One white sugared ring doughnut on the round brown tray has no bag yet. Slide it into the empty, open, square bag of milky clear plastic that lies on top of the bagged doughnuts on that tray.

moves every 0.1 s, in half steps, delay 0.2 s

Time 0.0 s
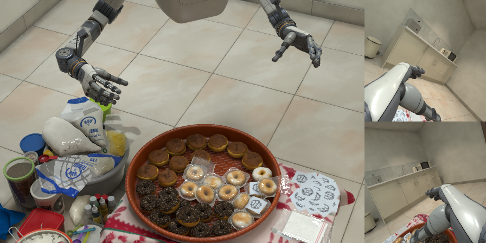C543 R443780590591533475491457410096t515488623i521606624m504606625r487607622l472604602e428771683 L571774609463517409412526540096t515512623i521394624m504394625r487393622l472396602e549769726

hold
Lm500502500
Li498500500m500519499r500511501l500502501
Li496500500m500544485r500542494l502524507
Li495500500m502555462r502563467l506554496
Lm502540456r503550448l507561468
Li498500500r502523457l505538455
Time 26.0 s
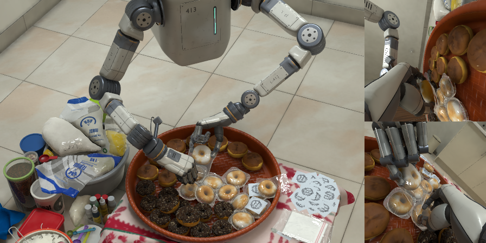C543 R489856566517598495595483472005t515532624i516561625m506544574r490540566l479539560e424814630 L502845587470569434594508467035t515488624i515419625m506457574r490459566l478461560e588776634

R487492500 L497492498514498495500i500491499
R483488499 L498490496518496493500
R478484499 L495486496524496491500
R474482501 L494484495530496488500i499491500
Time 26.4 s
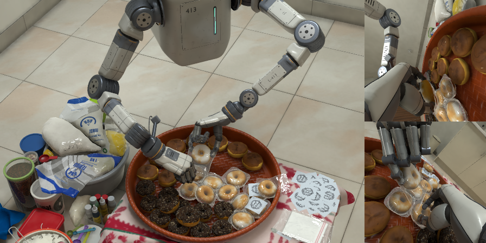C543 R486854566517598495594483472005t515532624i516561625m506544574r490540566l479539560e423813630 L501844586474576441595508469035t515488624i515419625m506457574r490459566l478461560e584768629

R473482499 L493484492531494486500
R473482499 L494484491530494488500
R473480499 L494486491531494489500e415434480
R473480499 L494488491531494489500e427458487
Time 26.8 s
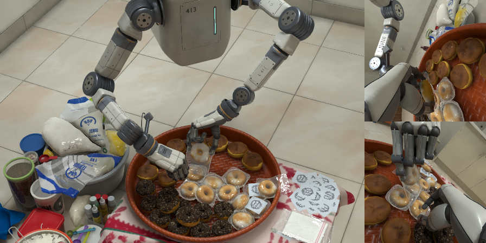C543 R481850566517598495594483472005t515532624i516561625m506544574r490540566l479539560e419810631 L501841585483589458596506474035t515488625i515418625m506457574r490459566l478461560e568748621

R476482499 L494492491529494489500e446480491
R477484500 L496494492527494491500e462494494
R480486500 L498494493524494491500t499509499i500492500e474502495
R483488499 L496494495520496493500e481506495
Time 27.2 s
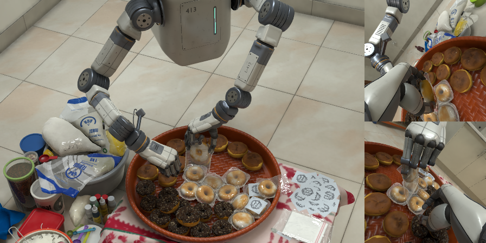C543 R475846566517598495595483472005t515532624i516561625m506544574r490540566l479539560e415808631 L500839584492597478598503479035t515488625i515418625m506457574r490459566l478461560e556743619

R486490499 L495496496516496495500t499510500
R490492500 L498496496511498496500e490506497
R494496501 L498498499507498498500
Li499492500
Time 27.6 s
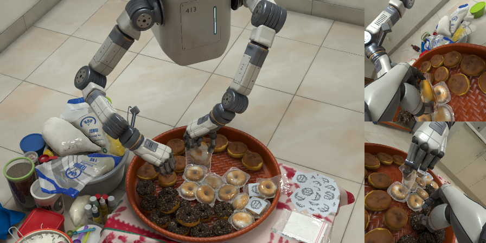C543 R472844566517598495595483472005t515532624i516561625m506544574r490540566l479539560e413806632 L500838584498600490598500481035t514488624i515418625m506457574r490459566l478461560e552744618

hold
Lt500509499
hold
L501502498
L501506498
Li500491500
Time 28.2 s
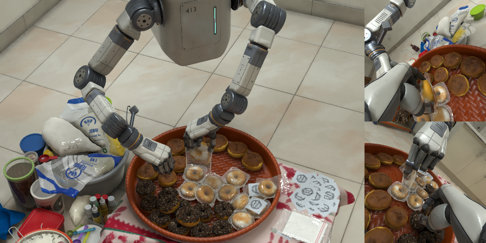C543 R472844566517598495595483472005t515532624i516561625m506544574r490540566l479539560e413806632 L500838584498600492598501482035t515488624i515419626m506457574r490459566l478461560e552744618

Lt501509500
hold
Lt500506500i499495499
Lt500497500i500504499m500500499r500500499l501500499
Lt500494500i501506499m500503499r500500498l501500498
Lm500500502
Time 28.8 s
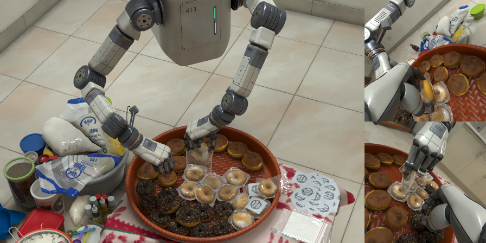C543 R472844566517598495595483472005t515532624i516561625m506544574r490540566l479539560e413806632 L500839583498600492598500482035t516488624i515419626m506457574r490459566l478461560e552745618

Li500504500m500500503
Lm500499504
hold
Lm500501502
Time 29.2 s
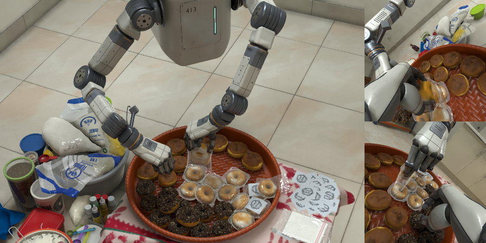C543 R472844566517598495595483472005t515532624i516561625m506544574r490540566l479539560e413806632 L500839584498600492598501482029t516484624i516423625m506457576r490459564l479461558e552745618

hold
Lm500501502
hold
Lm500501502
hold
Lm500501502
hold
Lm500503500
Lm500501502
hold
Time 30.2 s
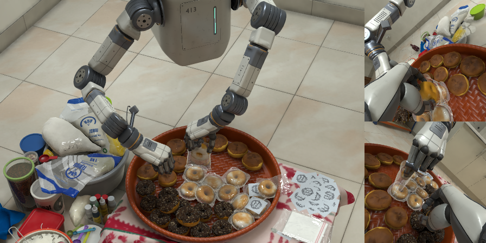C543 R472844566517598495595483472005t515532624i516561625m506544574r490540566l479539560e413806632 L500839584498600492598501482026t516484624i515424625m506461582r490459564l479461558e552745618

Lm500499503
Lm500500503
hold
Lm500500502
Lm500500502
hold
Lm500500502
hold
Lm500500502
hold
Lt500497500i502502500m499503499
Lm499503499
Li502502500
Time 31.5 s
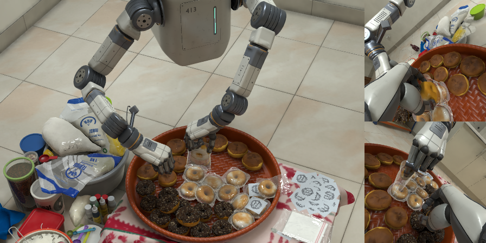C543 R472844566517598495595483472005t515532624i516561625m506544574r490540566l479539560e413806632 L500839584498600492598501482025t516483624i516424625m506462588r490459564l479461558e552745618

Li502502500m500503500
hold
Li502501500m500502501
Li502501500
Li502501500
hold
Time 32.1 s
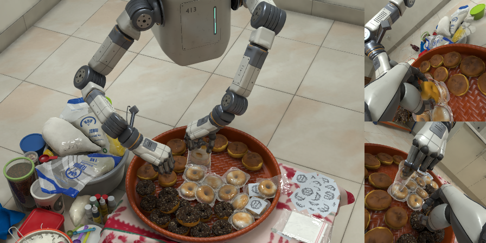C543 R472844566517598495595483472005t515532624i516561625m506544574r490540566l479539560e413806632 L500839584498600492598501482021t516482625i520425626m505467589r490459564l479461558e552745618

hold
L500500500499500504500e516510499
L500502500498500509500e530518500
L500504500497500510500
L500504500497500510500e533522503
